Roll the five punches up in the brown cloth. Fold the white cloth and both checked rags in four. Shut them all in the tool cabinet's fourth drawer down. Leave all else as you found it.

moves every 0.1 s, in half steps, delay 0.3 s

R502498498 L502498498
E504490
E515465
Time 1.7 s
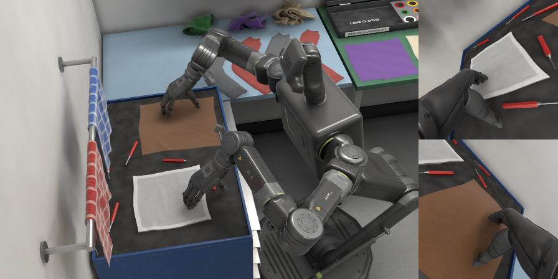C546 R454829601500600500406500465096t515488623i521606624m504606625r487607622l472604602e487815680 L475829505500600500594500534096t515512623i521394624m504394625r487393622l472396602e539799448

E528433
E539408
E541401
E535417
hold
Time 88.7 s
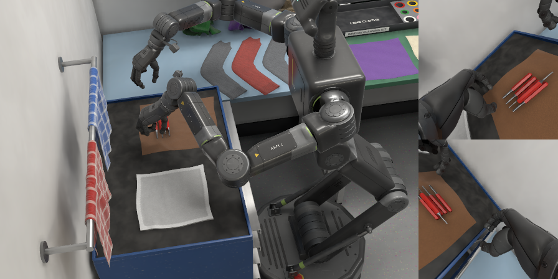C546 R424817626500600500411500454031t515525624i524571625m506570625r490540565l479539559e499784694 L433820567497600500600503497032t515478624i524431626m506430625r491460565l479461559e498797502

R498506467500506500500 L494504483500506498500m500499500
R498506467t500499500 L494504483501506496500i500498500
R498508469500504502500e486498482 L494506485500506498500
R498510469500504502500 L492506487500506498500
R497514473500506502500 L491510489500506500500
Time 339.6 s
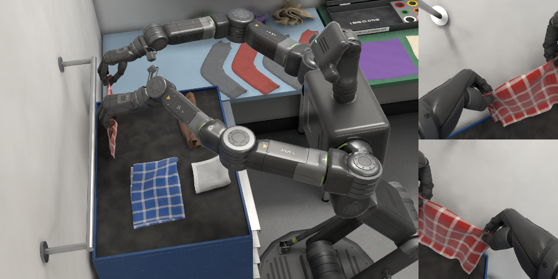C546 R395793601458588478412454488000t516541624i521556626m505553624r487552621l472551609e508774645 L401792556453588510588546512000t516460624i521447626m505448625r488451621l473448609e501771497

hold
hold
hold
hold
hold
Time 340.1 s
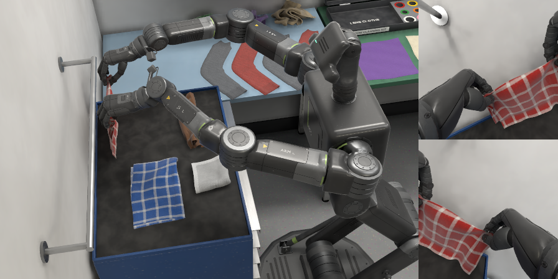C546 R395793601458588478412454488000t516541624i521556626m505553624r487552621l472551609e508774645 L401792556453588510588546512000t516460624i521447626m505448625r488451621l473448609e501771497

hold
hold
hold
hold
hold
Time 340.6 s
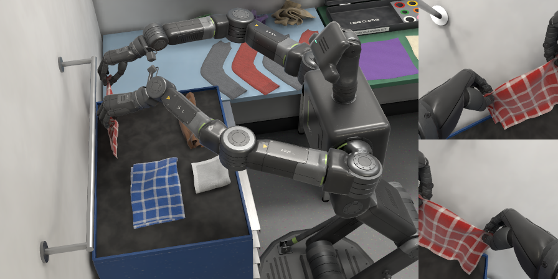C546 R395793601458588478412454488000t516541624i521556626m505553624r487552621l472551609e508774645 L401792556453588510588546512000t516460624i521447626m505448625r488451621l473448609e501771497

hold
hold
hold
R504502497 L506502499
R506508499 L510508499
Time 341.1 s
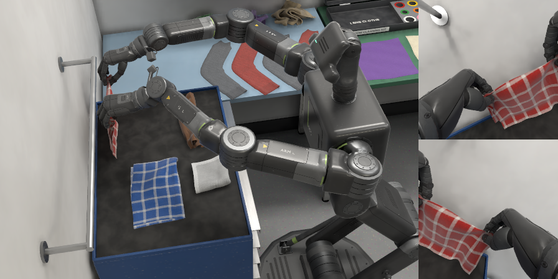C546 R395793601458588478412454488000t516541624i521556626m505553624r487552621l472551609e508774645 L401792556453588510588546512000t516460624i521447626m505448625r488451621l473448609e501771497

R510518499502502502500 L516514500500500502500
R514522500e513502512 L522514501
R520522500502500502500 L528512499500500502500
R526514501500500502500 L532508502500500502500
R532512502500500502500 L534508500
R532508500 L534506502500500502500
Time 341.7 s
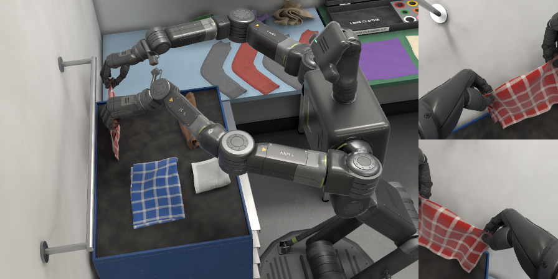C546 R397797601457588479412454488000t516541624i521556626m505553624r487552621l472551609e510775647 L404795557452587509588547512000t516460624i521447626m505448625r488451621l473448609e500773494

R532504502 L532506500
R532504502 L532506502
R532504502500500502500 L532506502
R532506502 L530508502e499498490
R532508502 L530512502500500502500
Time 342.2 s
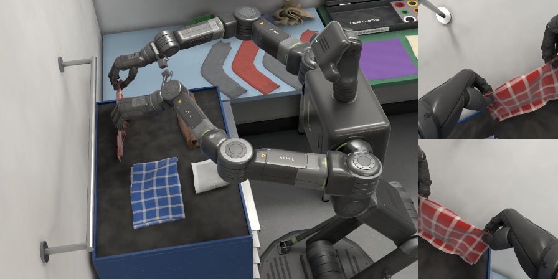C546 R404799602455587479413452488000t516541624i521556626m505553624r487552621l472551609e515776652 L411798558451587509587548512000t516460624i521447626m505448625r488451621l473448609e499774489

R530510502 L526514501
R528512501 L526518501
R526516499 L524520501
R526518501500500502500 L524520501
R524518501 L522520501
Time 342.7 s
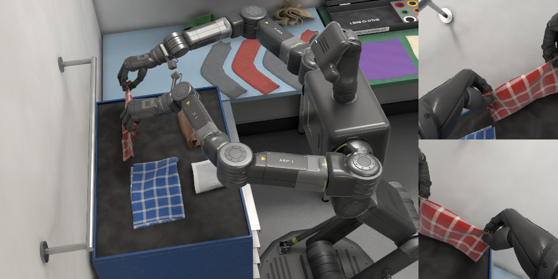C546 R411802603455586479413452489000t516541624i521556626m505553624r487552621l472551609e520778656 L418801559450586509586549512000t516460624i521447626m505448625r488451621l473448609e499775485

R524518501 L522520501500500502500
R524518501 L524520501
R526520499 L524520501
R526520501500500502500 L522520501
R524520501 L522522501
